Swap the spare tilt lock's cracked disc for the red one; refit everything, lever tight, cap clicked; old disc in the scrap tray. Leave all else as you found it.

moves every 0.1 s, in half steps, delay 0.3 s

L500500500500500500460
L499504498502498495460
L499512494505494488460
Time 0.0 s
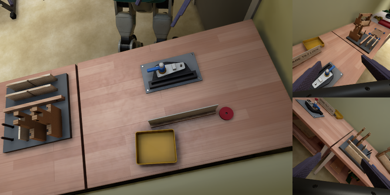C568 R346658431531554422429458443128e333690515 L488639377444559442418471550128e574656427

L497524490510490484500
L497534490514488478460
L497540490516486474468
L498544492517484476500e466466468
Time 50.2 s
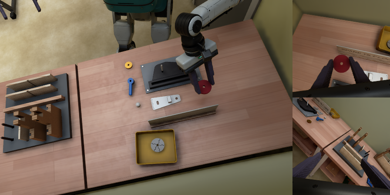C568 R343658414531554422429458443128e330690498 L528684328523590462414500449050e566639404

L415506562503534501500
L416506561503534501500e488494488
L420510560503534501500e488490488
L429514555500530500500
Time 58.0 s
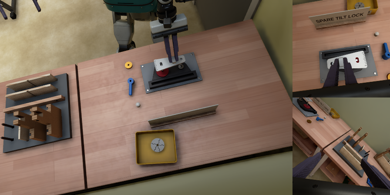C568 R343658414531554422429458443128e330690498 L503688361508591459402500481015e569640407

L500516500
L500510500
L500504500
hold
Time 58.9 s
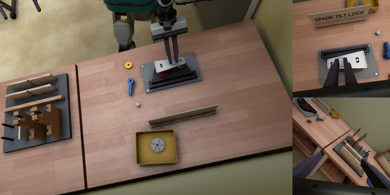C568 R343658414531554422429458443128e330690498 L503691361508591459402500481015e569641408

L501528502
L501524502
L500520500
L500518500500500500511
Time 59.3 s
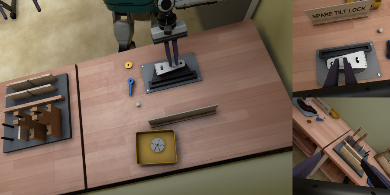C568 R343658414531554422429458443128e330690498 L503698361508591459402500481015e569644408

L500510500
hold
hold
hold
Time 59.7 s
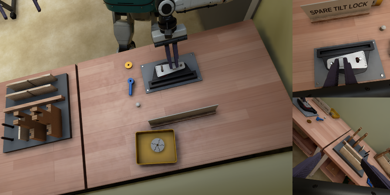C568 R343658414531554422429458443128e330690498 L503703361508591459402500481015e570646408

hold
L500482500
L497464499
L486444503500504500500
L470436506500506500526e480464481
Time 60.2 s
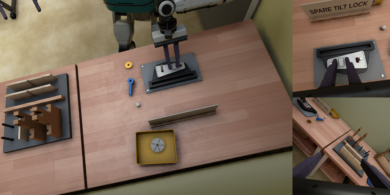C568 R343658414531554422429458443128e330690498 L503703361508591459402500481026e570646408

L441450511502508499500e460468460
L417478517502512499500e439480445
L407508519502516499500e432492444
L407524519500516500500e428496449
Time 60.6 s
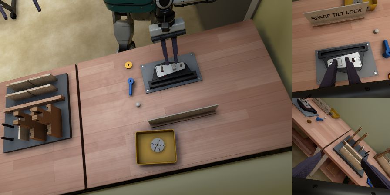C568 R343658414531554422429458443128e330690498 L499692362507591458401500483026e568641406

L407532519501516502500
L407536519503516501500
L408538521503516501500
L408540521501516502500
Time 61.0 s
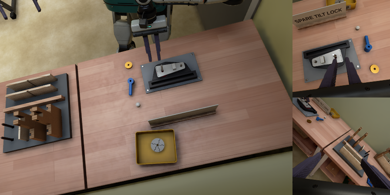C568 R343658414531554422429458443128e330690498 L480692365503591458400501494026e553638394

L413542518501514502500
L421544517501514502500
L450542511
L476536505501504502500
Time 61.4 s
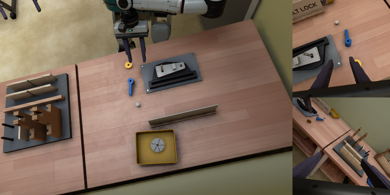C568 R343659414531554422429458443128e330690498 L460700370498592460400501505052e535641385

L494520501
hold
hold
L500510500
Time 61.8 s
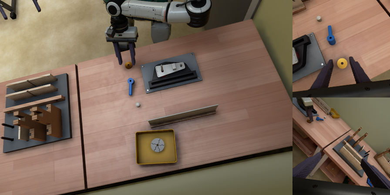C568 R343658414531554422429458443128e330690498 L448709372496592461401500512052e525646382

L500520500
L500522500
L500518500
hold
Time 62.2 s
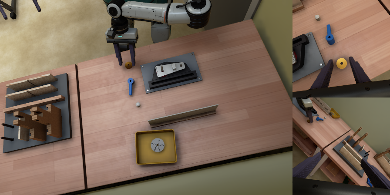C568 R343658414531554422429458443128e330690498 L448710372495592461401500512052e525647382

L500502500
L500500500498500501460
L500500500500500500460
L500500500500500500460
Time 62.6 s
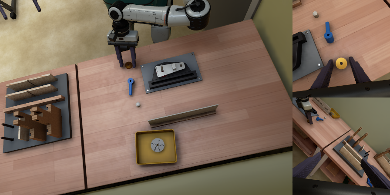C568 R343658414531554422429458443128e330690498 L448714372495592461401500512052e525649382

hold
L500500500499500498460
L500500500500500500490
L500498500500500500490
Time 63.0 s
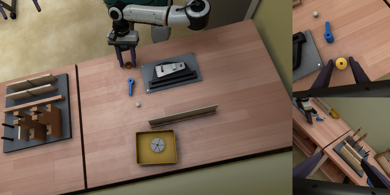C568 R343658414531554422429458443128e330690498 L448714372495592461401500512042e525649382

Re500502500 L502484499500500500490e503484501
L505468497
L527454491500498500500
L551444481500496500500
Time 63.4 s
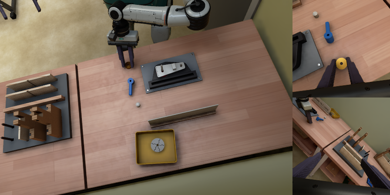C568 R343658414531554422429458443128e330690498 L448714372495592460401500512033e525649382

L566444476500496500500
L576450474500494500500
L580452472500494500500
L579452470499494498500
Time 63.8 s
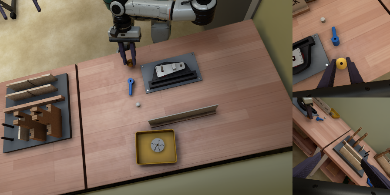C568 R343659414531554422429458443128e330690498 L454705370495592460401500511033e531643384

L579454470501494497500
L577458471502494499500
L574468474500494500500e559490542
L566484476499494498500
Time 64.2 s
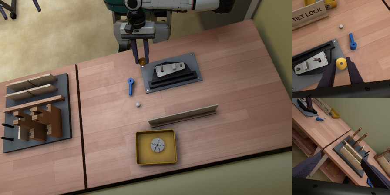C568 R343658414531554422429458443128e330690498 L471694364497592460400499507033e548640391

L543504483
L521518492
L507516496
hold
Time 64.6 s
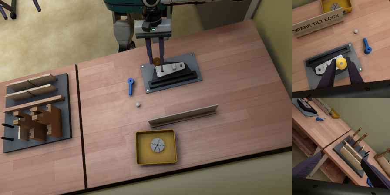C568 R343658414531554422429458443128e330690498 L487687358499592460400500503033e560638399

hold
hold
L499504503
L499508503
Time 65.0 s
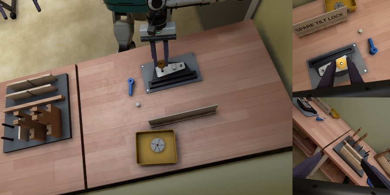C568 R343658414531554422429458443128e330690498 L490690357499592460400500502033e562640401

L500512500
L502514499
L500512500
hold
hold
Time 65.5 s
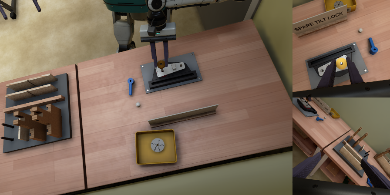C568 R343658414531554422429458443128e330690498 L489691357499592460400500502033e562640401

hold
L500512500
L500524500
L500536500
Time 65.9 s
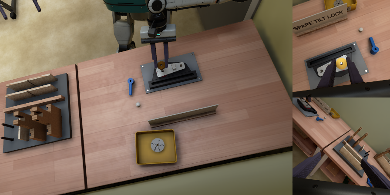C568 R343658414531554422429458443128e330690498 L489693357499592460400500502033e563641401

L500542500
L500536500
L500522500498500501516
L500510500
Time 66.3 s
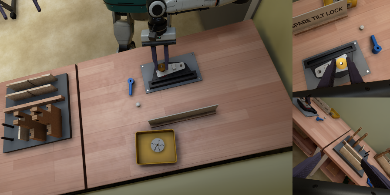C568 R343658414531554422429458443128e330690498 L489699357500592460400500502033e563643401

hold
hold
hold
hold
